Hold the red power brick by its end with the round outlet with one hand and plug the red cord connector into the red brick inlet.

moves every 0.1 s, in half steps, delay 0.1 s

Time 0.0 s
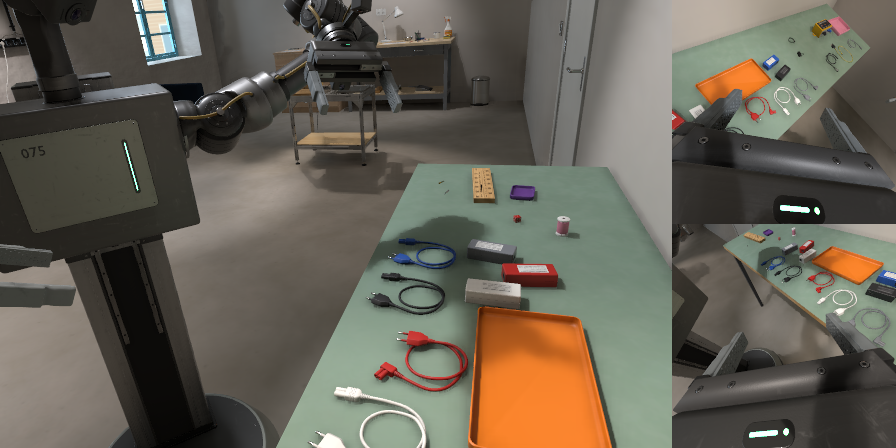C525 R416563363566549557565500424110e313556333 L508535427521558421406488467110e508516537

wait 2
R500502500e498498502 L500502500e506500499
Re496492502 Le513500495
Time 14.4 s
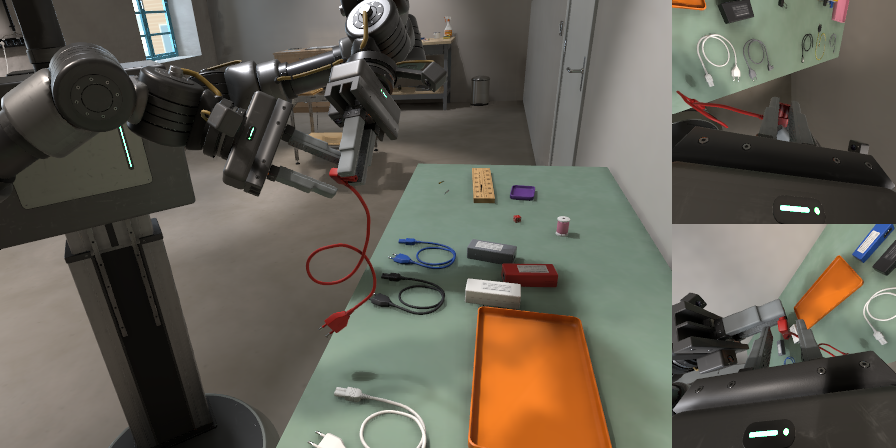C525 R498547385588547502464570439034e385540359 L501546379476568431454429447015e528519485

hold
hold
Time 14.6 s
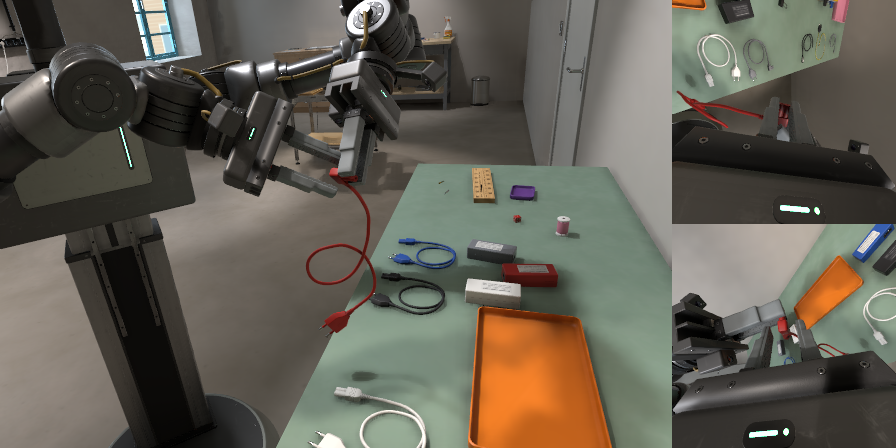C525 R498547385588547502464570439026e385540360 L501546379476568430454429447015e528519485

hold
hold
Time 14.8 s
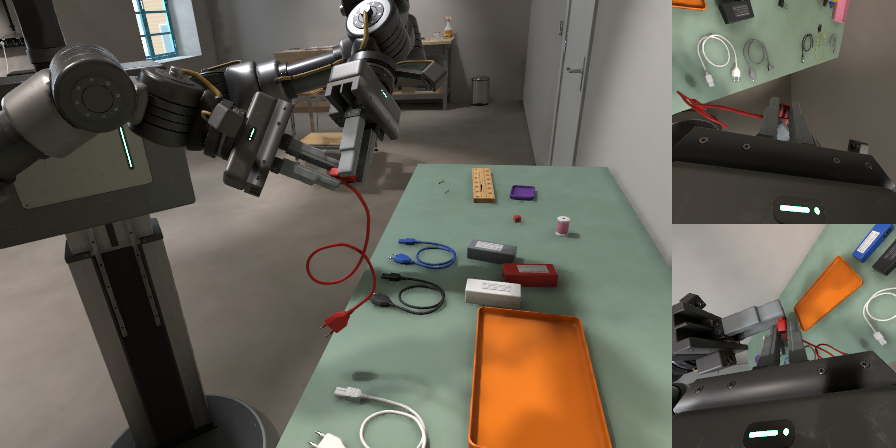C525 R498547385588547502464570439011e385540359 L501546379477568431454429446015e528519485

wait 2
L498500500500500500540
L498500500500500500540
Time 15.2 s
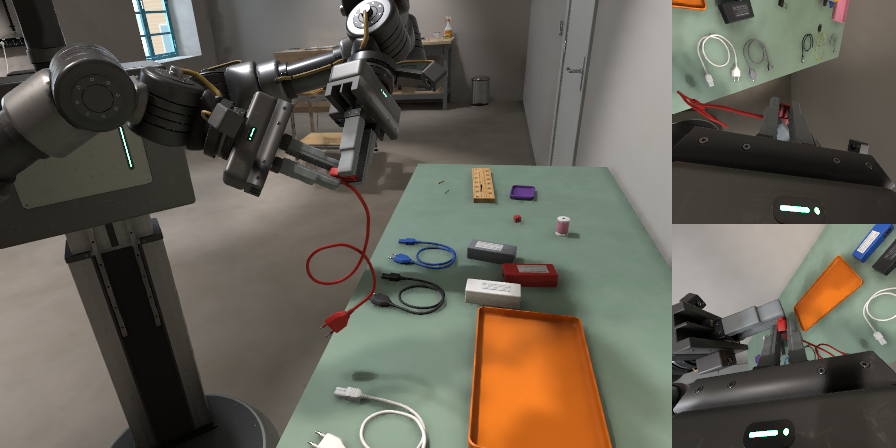C525 R498547385588547502464570439011e385540359 L501546379476568431454429447015e528519485

L498500500500500500540
L500500500500500500534
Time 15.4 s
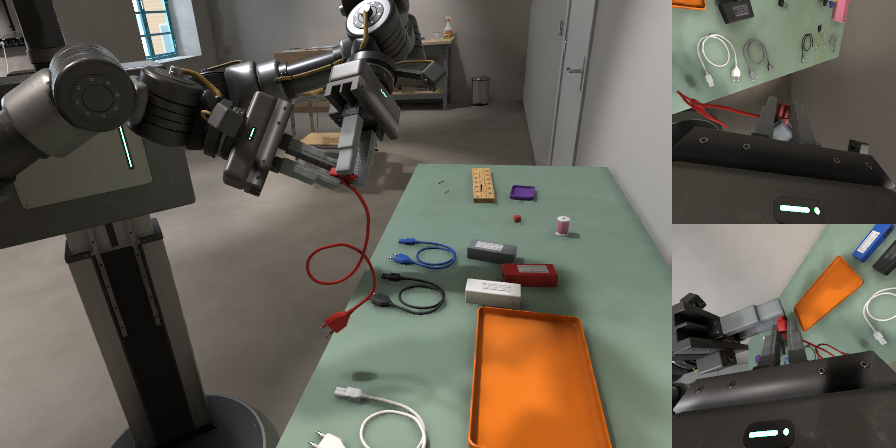C525 R498547385588547502464570439011e385540360 L501546379476568430454429447029e528519485

hold
hold
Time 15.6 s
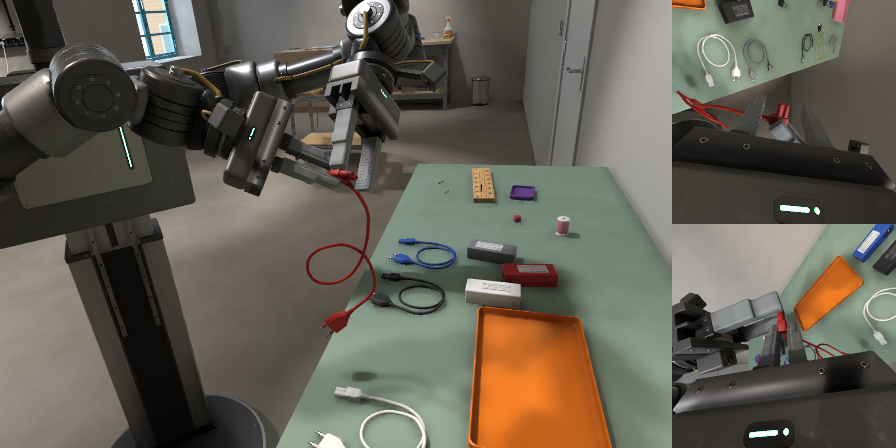C525 R498547385588547502464570439011e385540360 L501546379476568430454429447055e528519485

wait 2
L507492505
R496500502 L521478513
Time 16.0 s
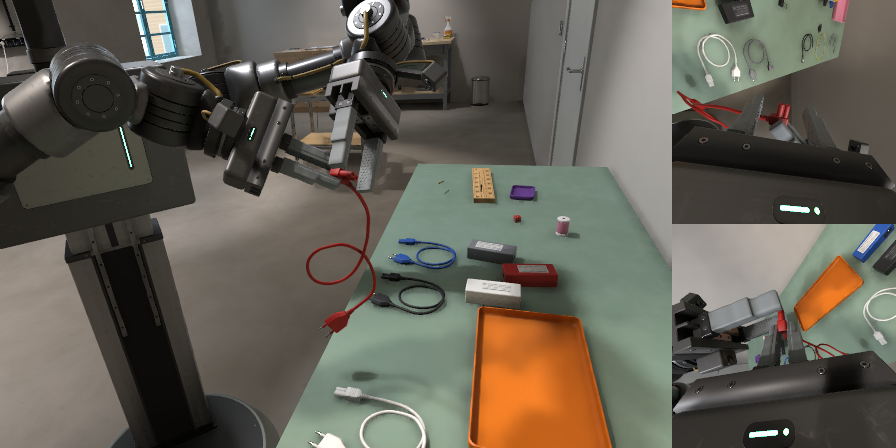C525 R498547385588547502464570439011e385540360 L501546379476568430454429447056e528519485

R491500505 L543482527502496496500
R489500509 L563508546507490489500
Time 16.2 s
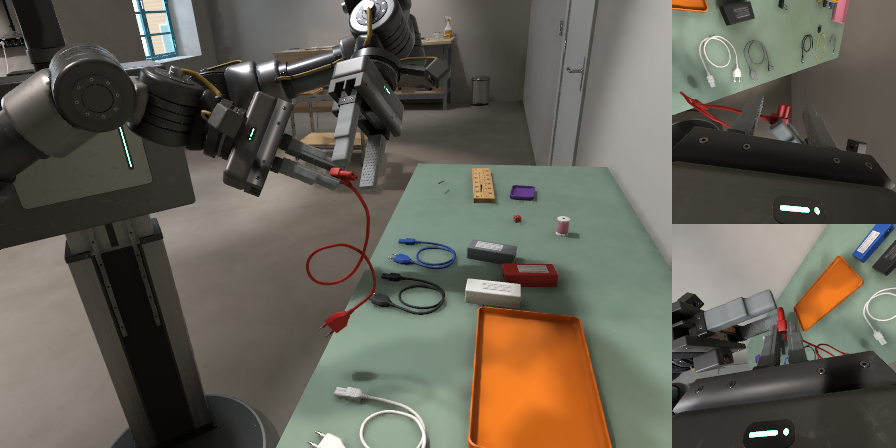C525 R498547385588547502464570439011e385540359 L503545380476568431454429447056e528519486

R487502510502500500500 L576536559512484483500
R486504512504502500500 L581554564514482482500
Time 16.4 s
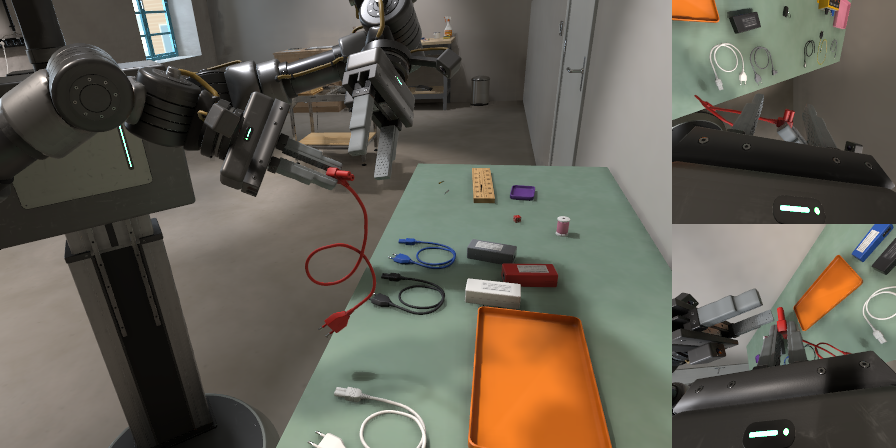C525 R497547385588547502464570439011e385540359 L509545385481570431453432444056e528519489

R490504513506502499500 L581564564516482482500
R495502511506502499500 L581568564517482480500
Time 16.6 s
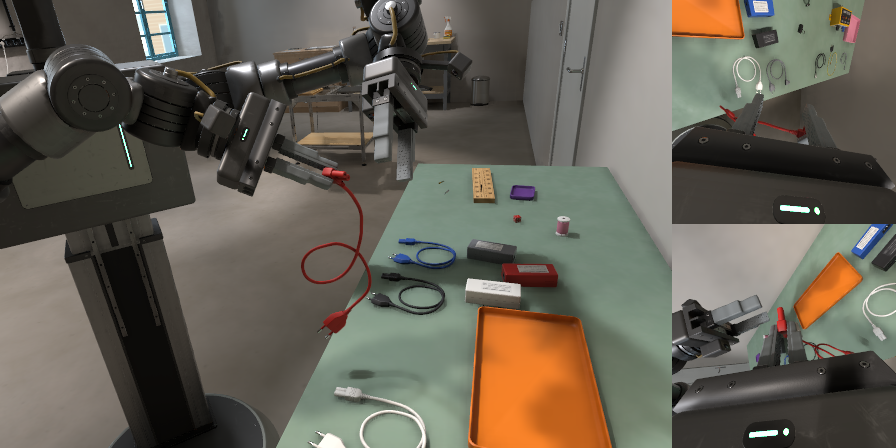C525 R495548387588547502464571440011e384541359 L517550391490574434453438438056e528520494

R499502510506504499500 L581568564515480480500
R499502508506504499500 L579566566515480480500
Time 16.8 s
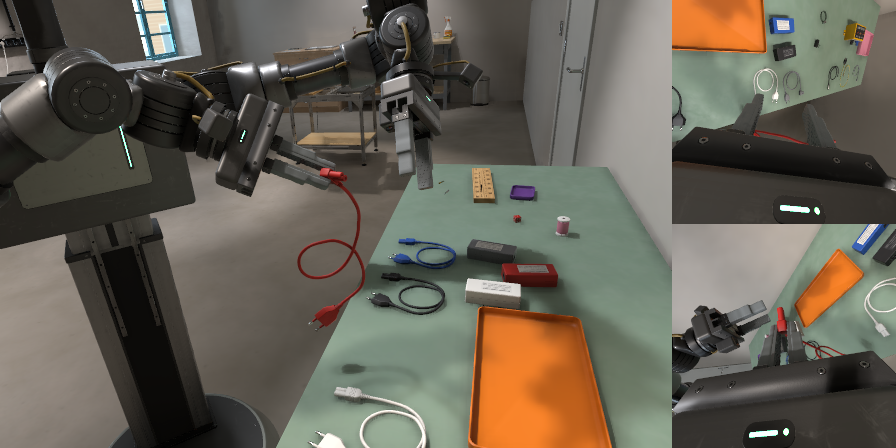C525 R495548388589546502464573442011e384542359 L526557398498578438453444431056e528523498

R501502508506504499500 L579566566517480480500
R501502506506504499500 L579566564517480480500
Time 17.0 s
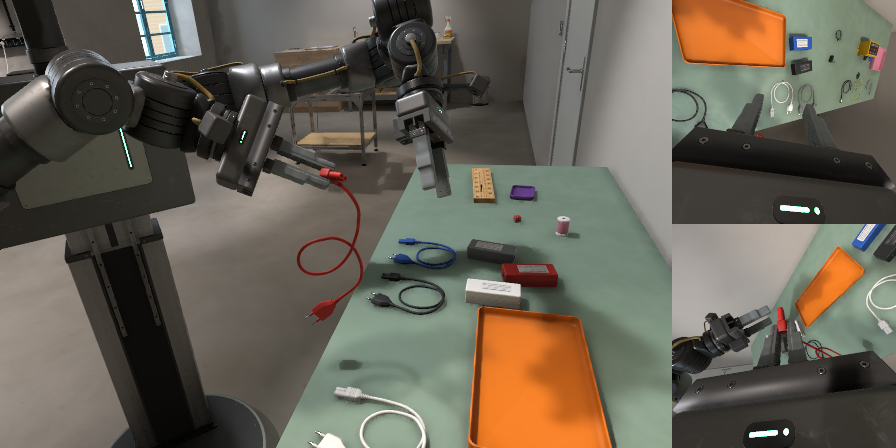C525 R495548388589546502463574443011e384543359 L532562403506580441454449427056e528525502

R501502506508504499500 L579566564517480480500
R501502506508504499500 L577566566515480480500
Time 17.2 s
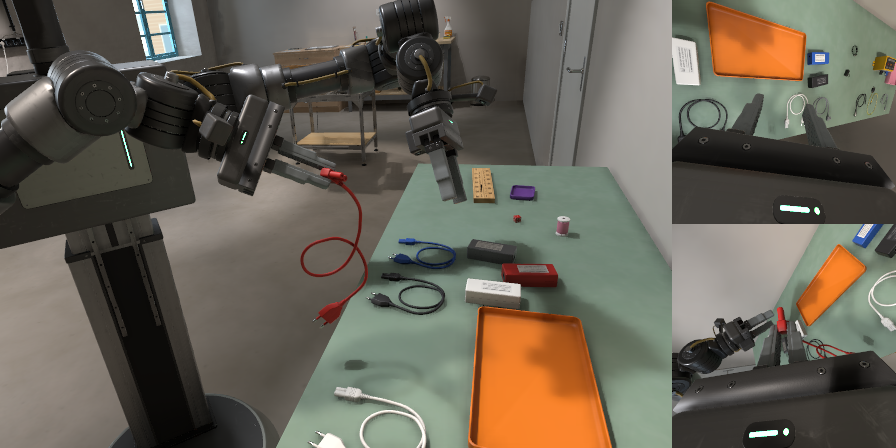C525 R495549389589546502463575446011e385544359 L542571411518583448457459420056e527528505

R501502506506504499500 L577566568515480480500
R503502506506504499500 L579564568515480480500
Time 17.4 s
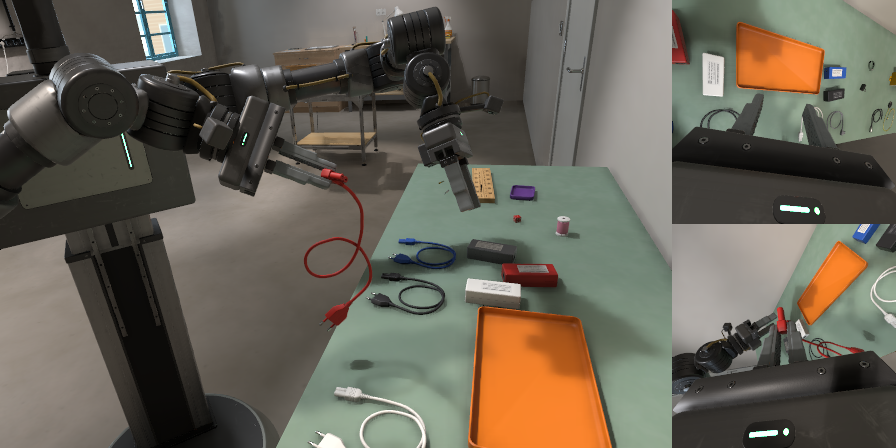C525 R495549390589545502462577449011e385545360 L550577418527585454460466415056e527530508

R503502506508504501500 L579564566517480480500
R503502504508504501500 L579564566517480480500
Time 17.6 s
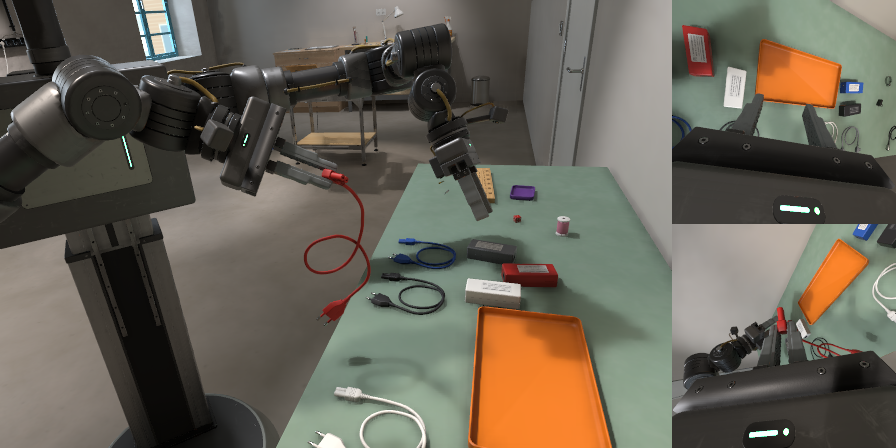C525 R496549391589545502462578451011e385545360 L558584425536585460464473411056e526532511

R502502504506504499500 L577564564515482480500
R501502506506504499500 L577566566515482480500
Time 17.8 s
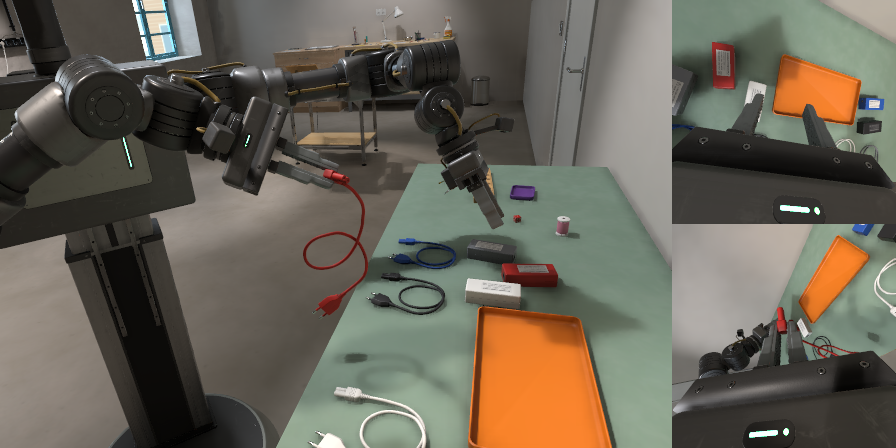C525 R496550391589545502460579454011e386546361 L566591431544584468468481407056e526534513

R501502508506504499500 L577564566515480480500
R503502506508504499500 L575566563512482481500e500508500
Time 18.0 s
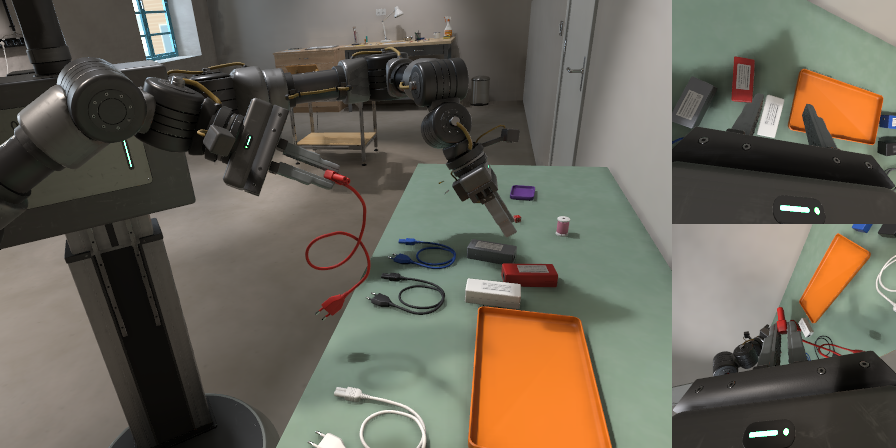C525 R496550392589545501460580456011e386546361 L574598438551582475473488404056e525536514

R503502504 L570566553512484483500
R502500504506502499500 L558562535508488487500
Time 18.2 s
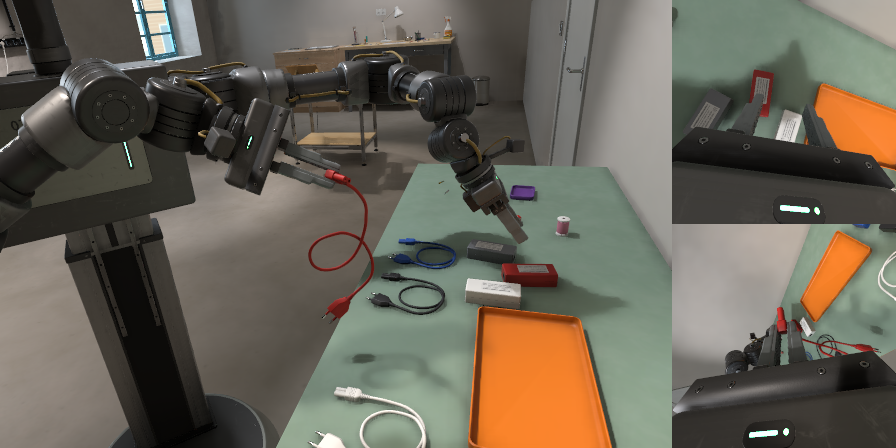C525 R497550393590545501460582458011e387547362 L582604445558580483479495402056e525537515

R500500504 L542556519505494491500
R500500502504502500500 L525542507
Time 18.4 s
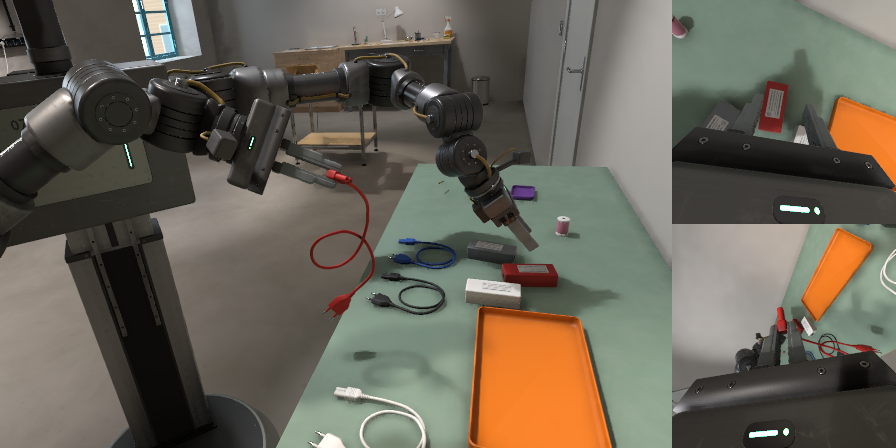C525 R497550393590544501460582460011e387548362 L588611449562578489483499401056e526538513

R500500502502502500500 L512524497
L504510497
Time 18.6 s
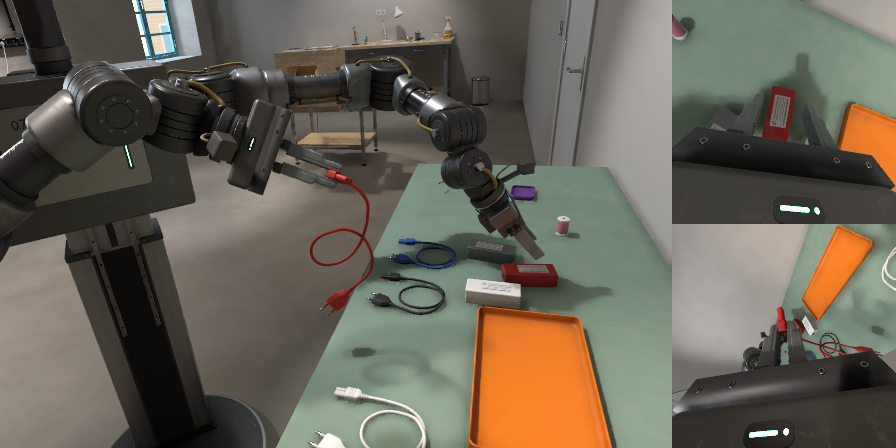C525 R497550393590544501460583462011e387548363 L591616450563577490484500401056e526539512

hold
hold
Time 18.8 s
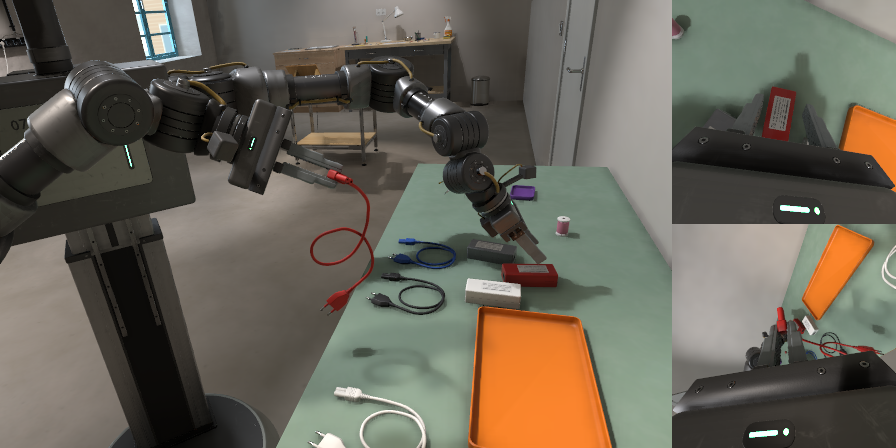C525 R497550393590544501459583462011e387548363 L592617450564577490484500401056e526539511

hold
hold
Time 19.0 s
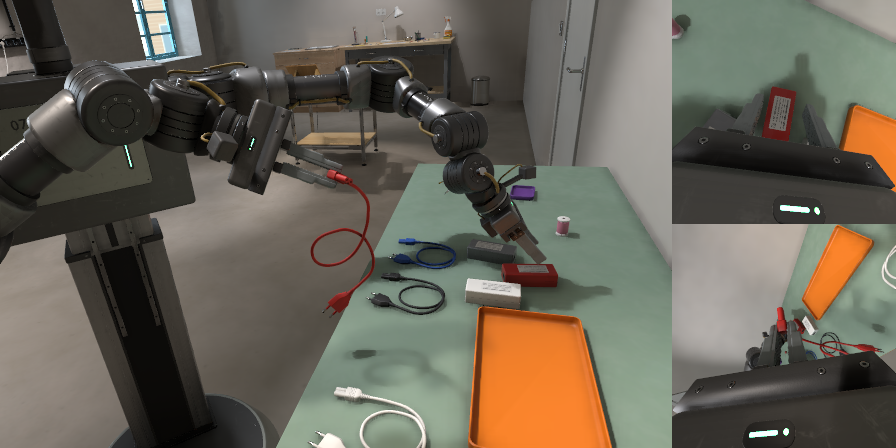C525 R497550393590544501459583462011e387548363 L592617450564576490484500401056e526539511

L498498498
hold
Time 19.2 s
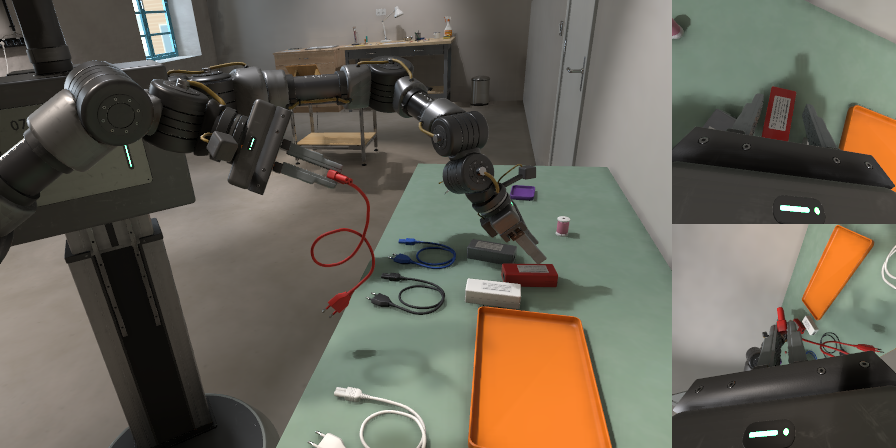C525 R497550393590544501459583462011e387548363 L592617450564576490484500401056e526539511

hold
hold
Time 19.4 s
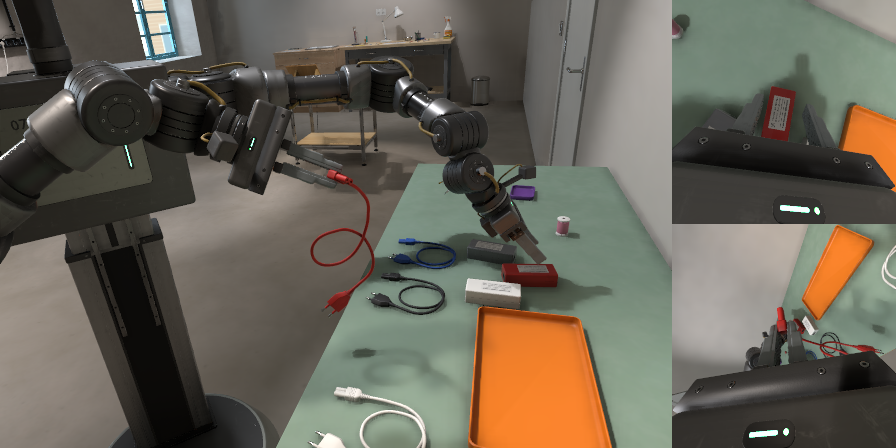C525 R497550393590544501459583462011e387548363 L592617450564576490484500401056e526539511

L506514499e501512494
L514530498e502518486
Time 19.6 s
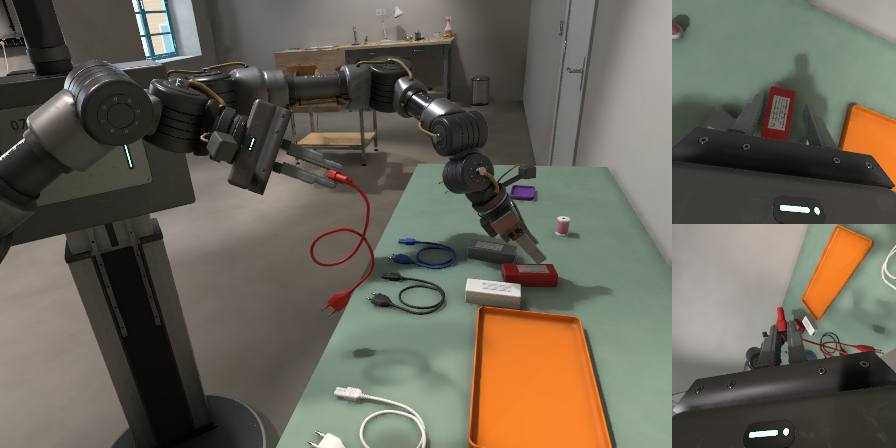C525 R497550393590544501459583462011e387548363 L592617450564576490484500401056e526539511

L523546497
L525550495
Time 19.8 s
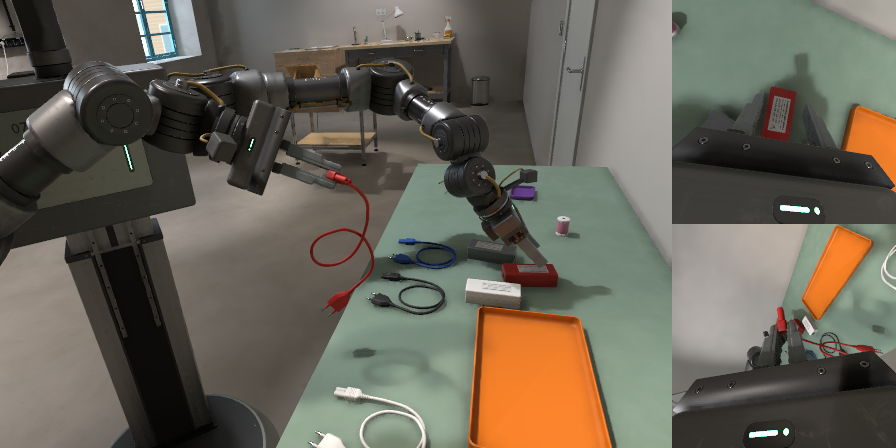C525 R497551393590544501459583462011e388549363 L592619450564576490484500401056e527541510

L523548497
L518538498
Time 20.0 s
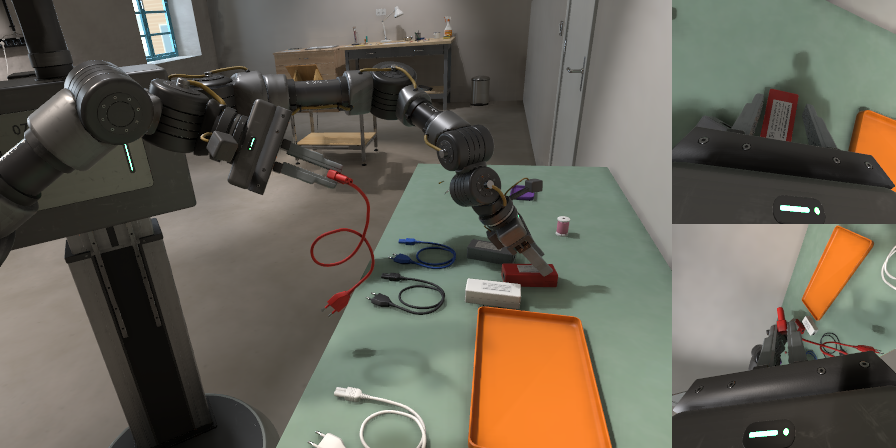C525 R497550393590544501459583462011e388548363 L595624449564577490484500401056e527543507

L512526497
L508514497
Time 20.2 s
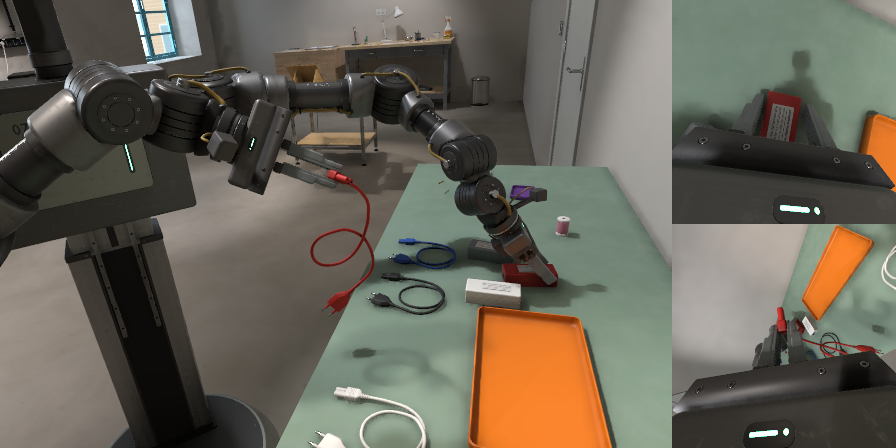C525 R497550393590544501459583462011e388548363 L598629449564577490484500401056e528544504

L504506498
hold
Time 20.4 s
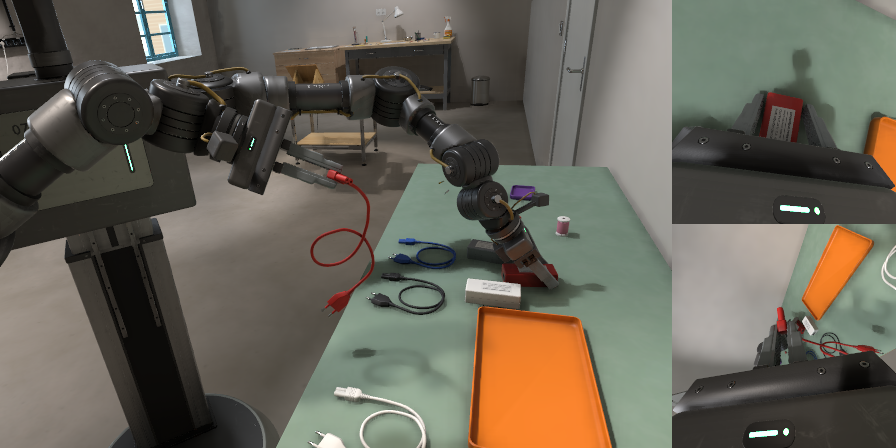C525 R497550393590544501459583462011e388548363 L599631449563577490484500401056e528545503

hold
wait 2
L498498500500500500460
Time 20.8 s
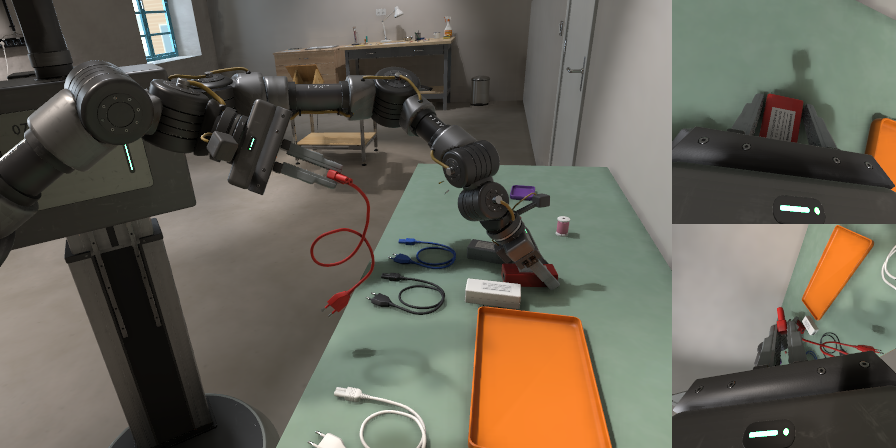C525 R497550393590544501459583462011e388548363 L599632449564576490484500401056e528545503

L498500500500500500460
L500500500500500500460
L500500500500500500460
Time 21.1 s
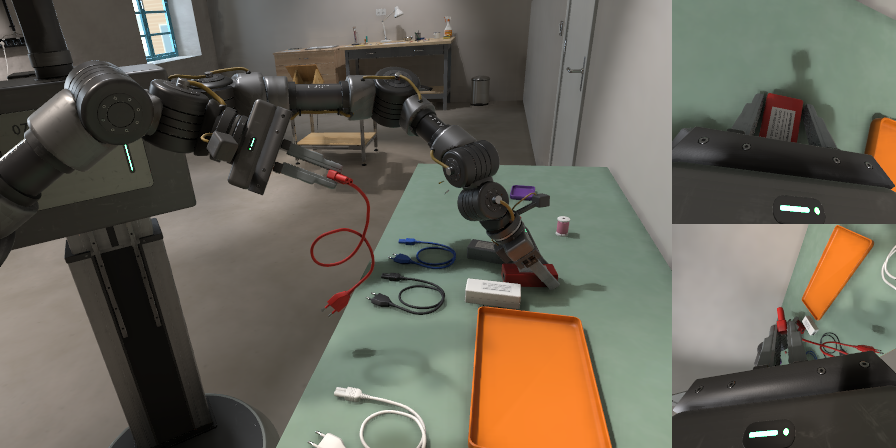C525 R497550393590544501459583462011e388548363 L599632449564576490484500401053e528545503

L500498500500500500490
L498498500500500500490
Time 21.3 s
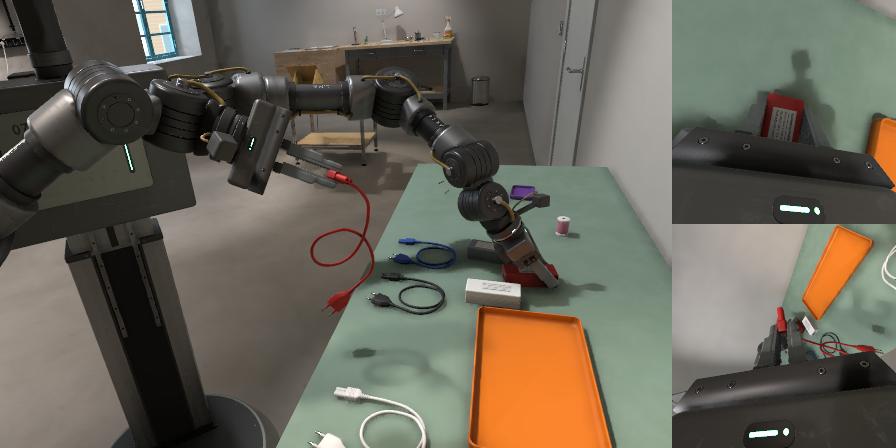C525 R497550393590544501459583462011e388548363 L599632449564576490484500401045e528545503

L498498500500500500490
hold
L500488500
L500468500
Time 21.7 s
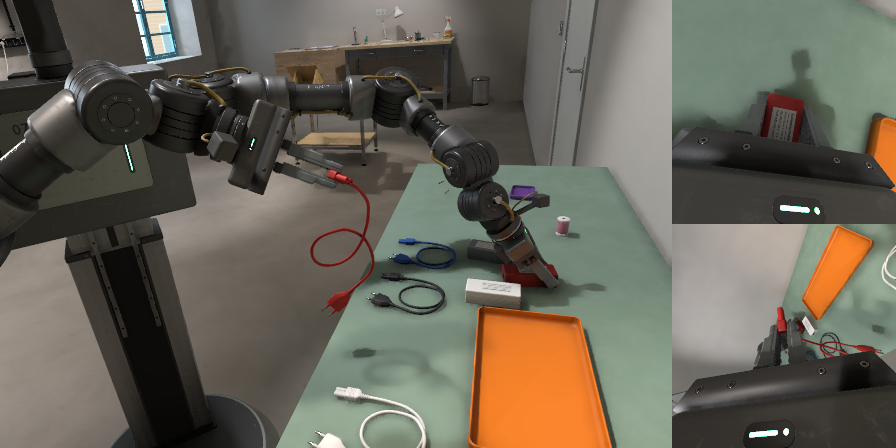C525 R497550393590544501459583462011e388548363 L599632449564576490484500401045e528545503

L495444495
L486424486498502502500
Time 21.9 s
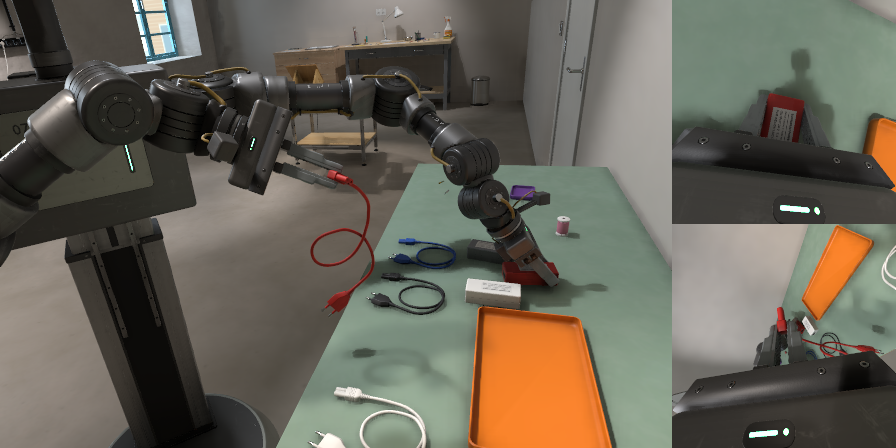C525 R497550393590544501459583462011e388548363 L599629449564576490484500401045e528544504

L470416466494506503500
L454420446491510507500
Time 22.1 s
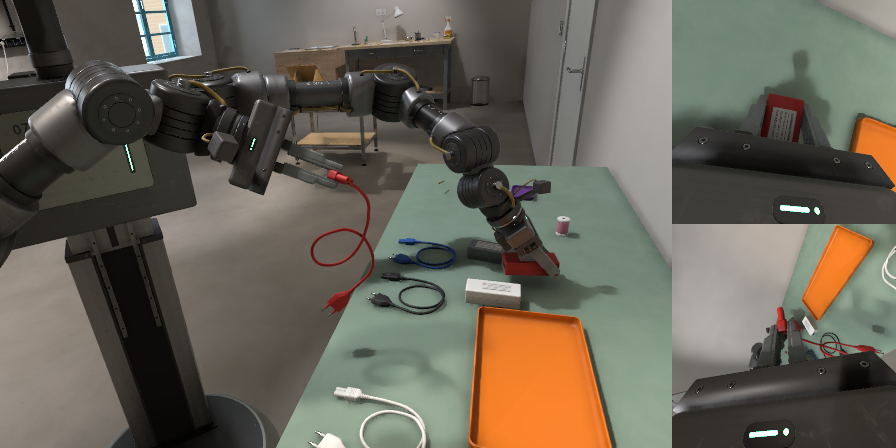C525 R497550393590544501459583462011e388548363 L598622447563577489483499401045e527542506

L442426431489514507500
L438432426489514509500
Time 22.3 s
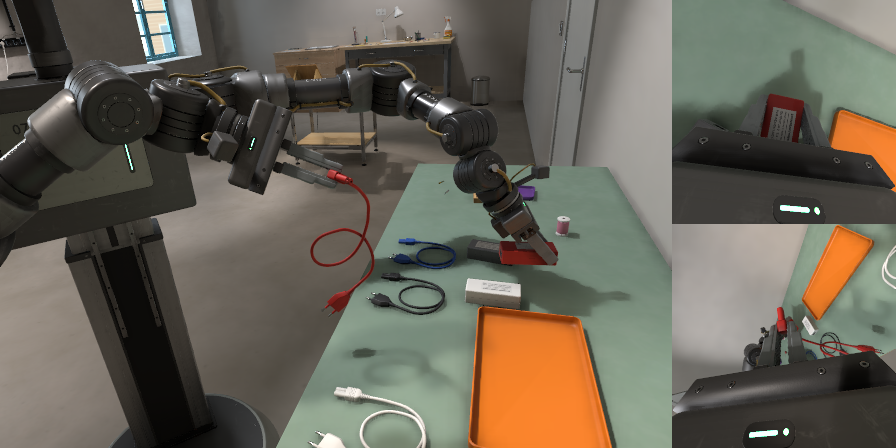C525 R497550394590544501459583462011e388548363 L594614443561577484480496402045e527540508

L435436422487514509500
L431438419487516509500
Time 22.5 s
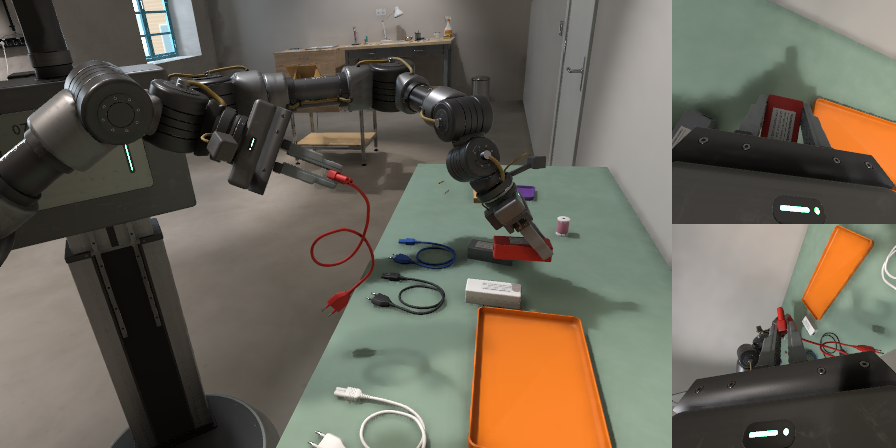C525 R497550393590544501459583462011e388548363 L588607435559578478476491403045e527539508

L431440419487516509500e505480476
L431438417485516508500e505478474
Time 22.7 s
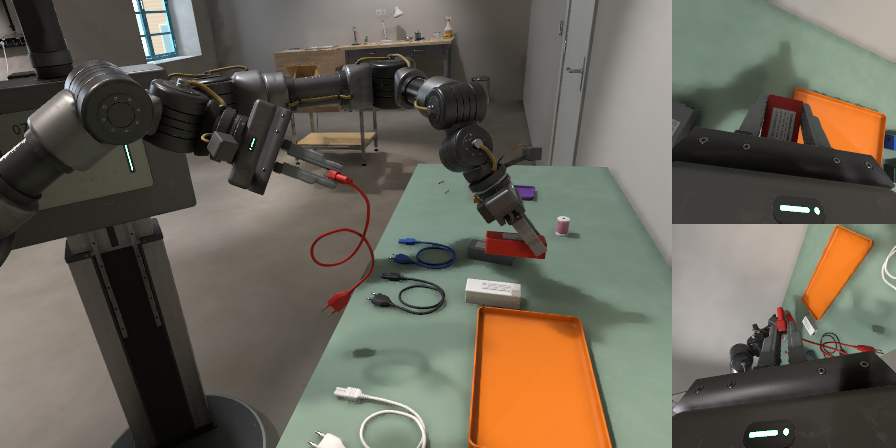C525 R497550393590544501459583462011e388548363 L581601427555578472471486405045e527537506

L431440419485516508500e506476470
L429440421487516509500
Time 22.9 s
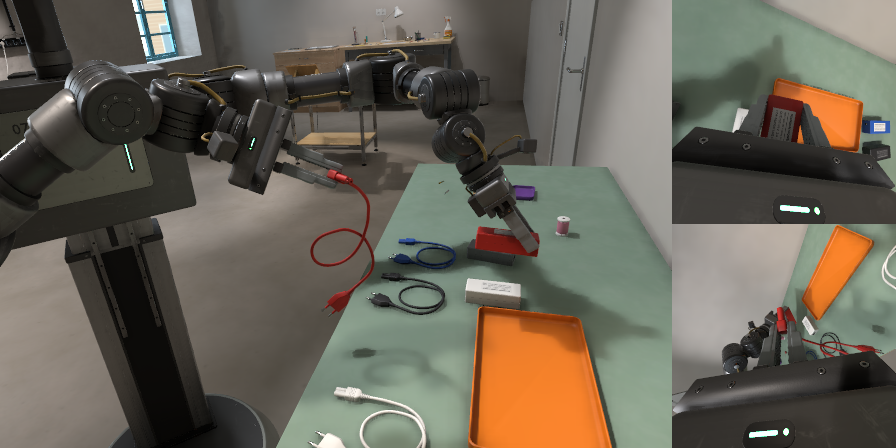C525 R497550393590544501459583462011e388548363 L575595419551578465466481408045e528535504

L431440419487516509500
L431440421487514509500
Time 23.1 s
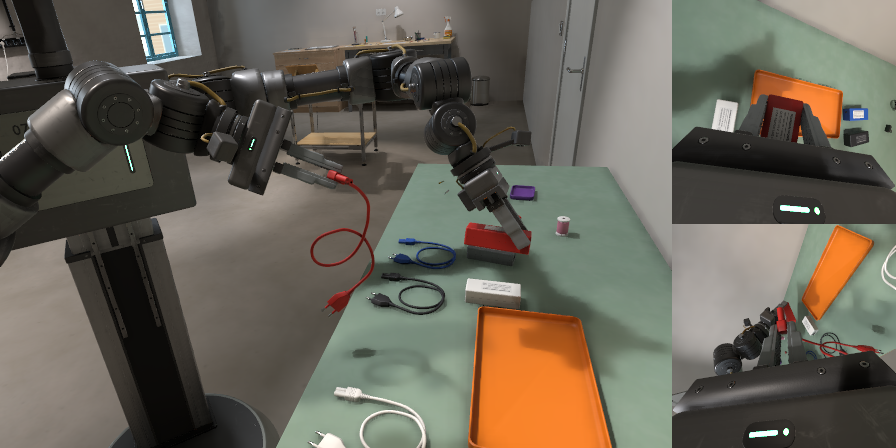C525 R497550393590544501459583462011e388548363 L568589411547578458462475411045e528533501

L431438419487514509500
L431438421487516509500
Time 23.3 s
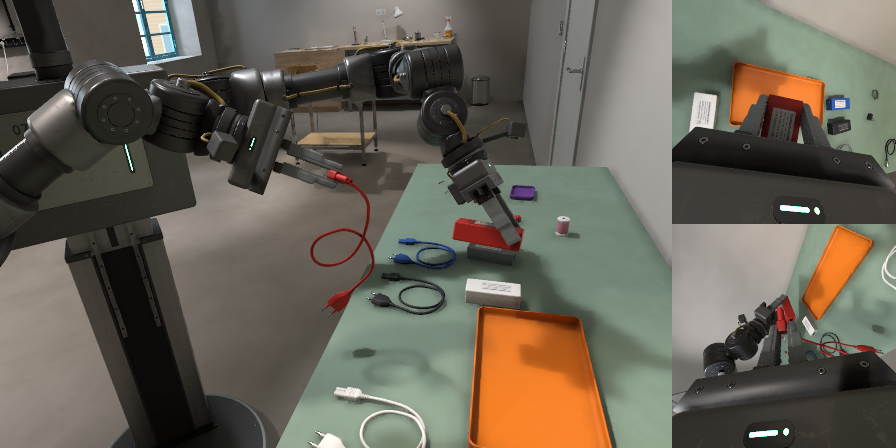C525 R497550393590544501459583462011e388548363 L561583403543577452458470414045e529531497

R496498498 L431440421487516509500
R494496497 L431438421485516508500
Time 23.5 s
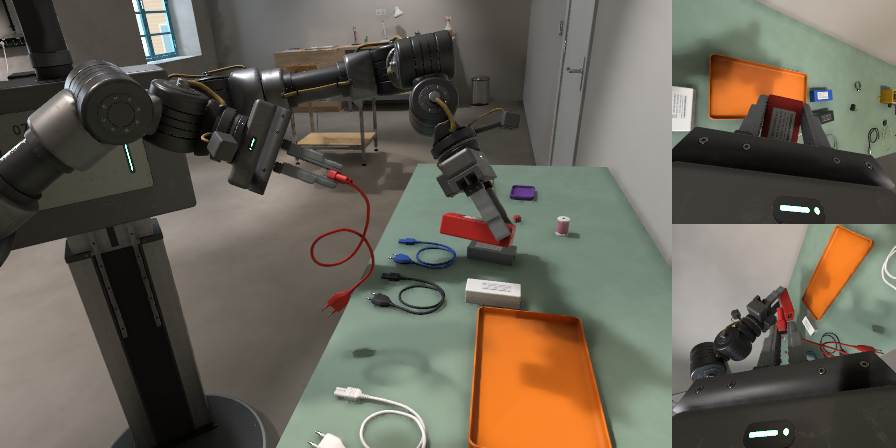C525 R497550393590544501459583462011e388548363 L554577395538576447455465418045e529529492

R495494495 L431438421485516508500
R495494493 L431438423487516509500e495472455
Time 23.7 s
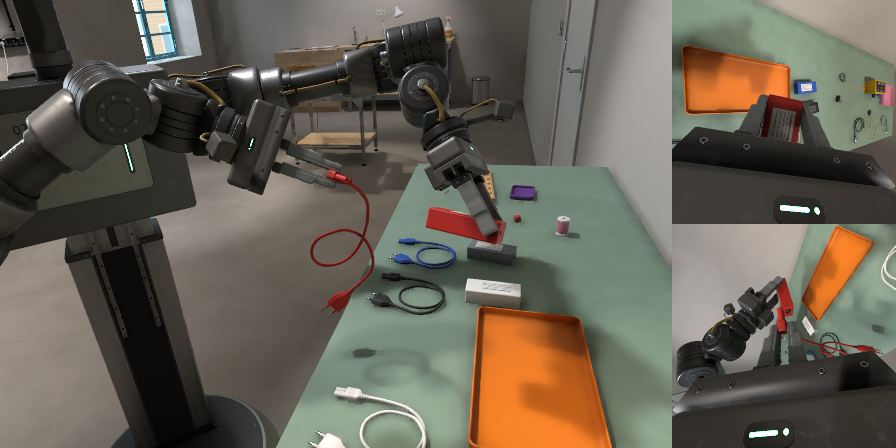C525 R497550393590544501459583462011e387548363 L547571387533574441451460422045e529527488

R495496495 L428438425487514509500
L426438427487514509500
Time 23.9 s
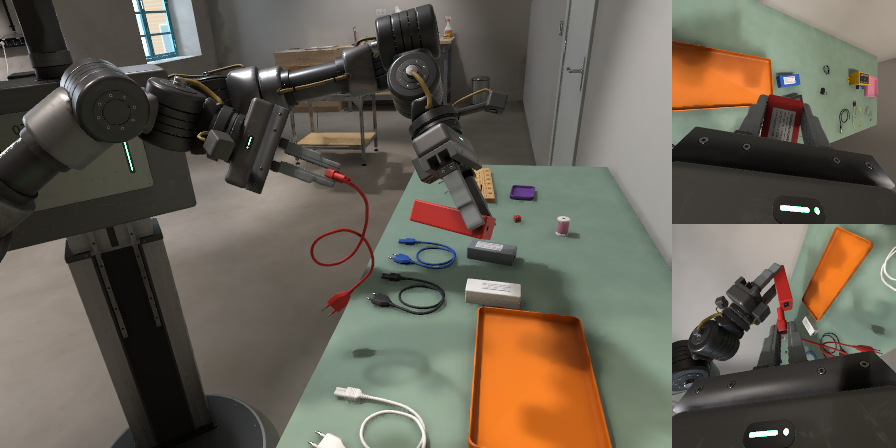C525 R497550393590544501459583462011e387548362 L540565379527572436448455427045e528524483

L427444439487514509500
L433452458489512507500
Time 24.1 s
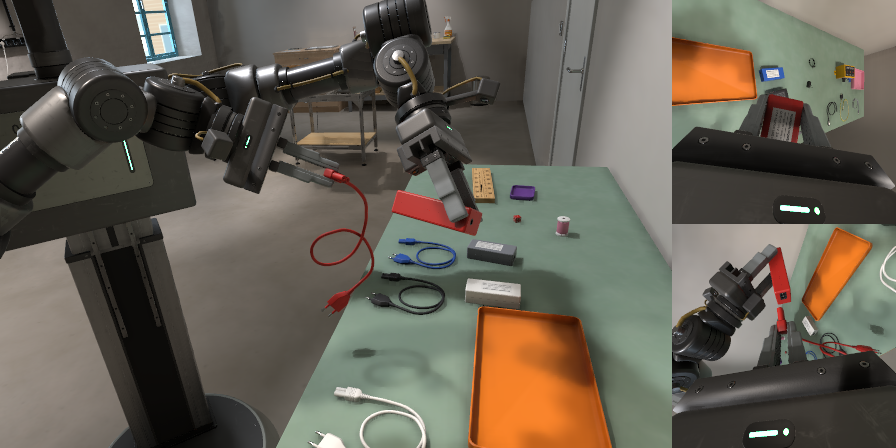C525 R496549392590544501459583462011e387548362 L533559371522570432447450432045e528522478

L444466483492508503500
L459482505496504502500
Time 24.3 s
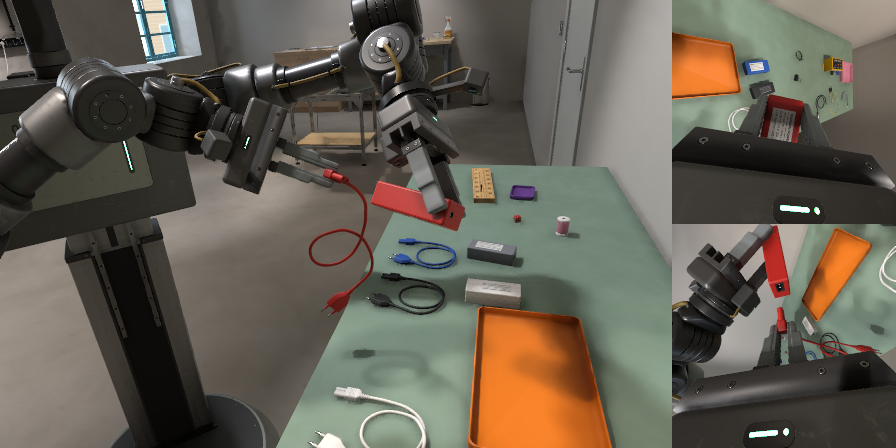C525 R496550392590544501459583462011e387548362 L526554366517567428445446436045e527520474

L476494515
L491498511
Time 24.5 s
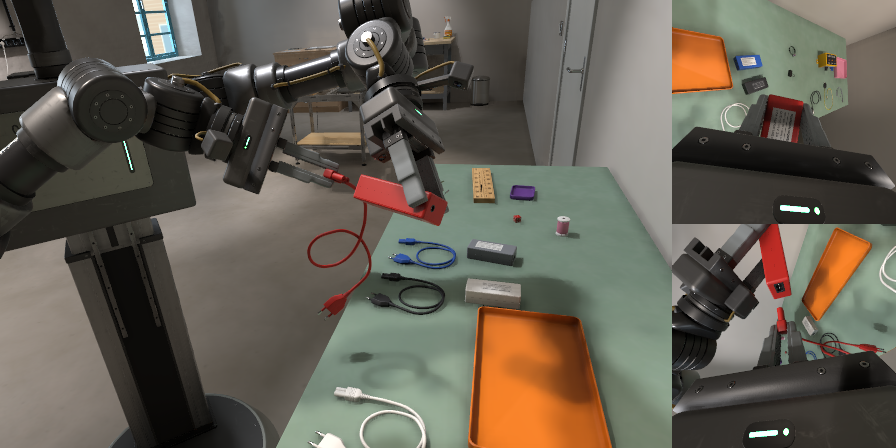C525 R496550392590544501459583462011e387548362 L522552366516566427444445438045e527519474

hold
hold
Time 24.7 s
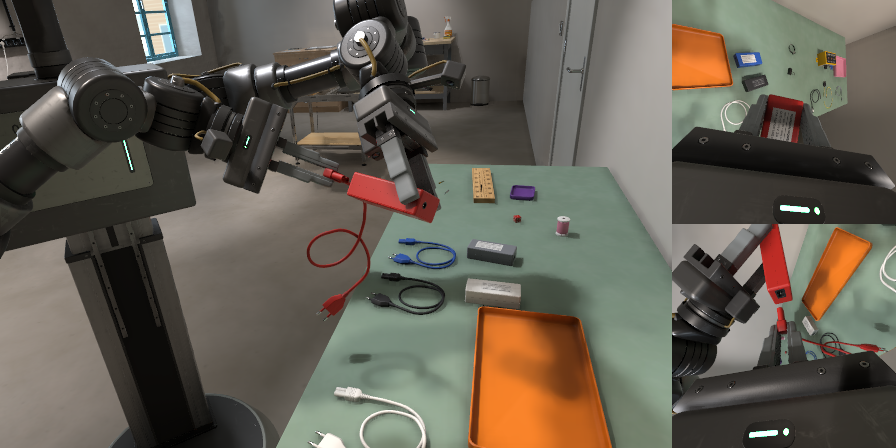C525 R496549392590544501459583462011e387548362 L520552368516566426444444438045e527520475

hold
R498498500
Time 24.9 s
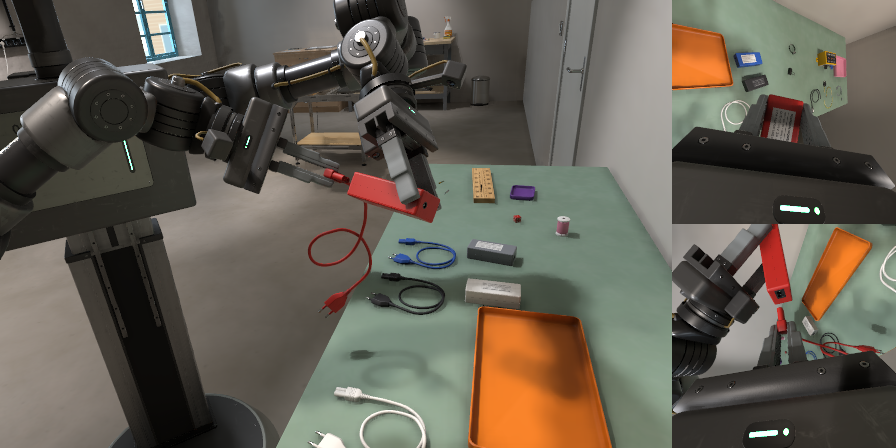C525 R496550392590544501459583462011e387548362 L521552368516566427444445438045e527519475

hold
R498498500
